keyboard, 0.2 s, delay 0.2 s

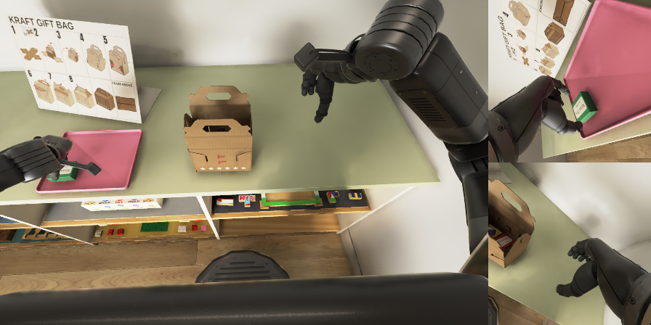R 155 336 363, 0 100 0, -14 0 99, 70, tips 15 4 124, 21 89 125, 4 90 125, -12 90 121, -27 92 108. L -534 530 319, -57 82 -6, 11 0 -99, 44, tips 15 -6 124, 15 -87 125, 6 -43 74, -10 -40 66, -22 -40 59. Base. Head -2 57. Camera 1389, 0 85 52, 100 0 0

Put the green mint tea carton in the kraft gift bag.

L> f9 x1
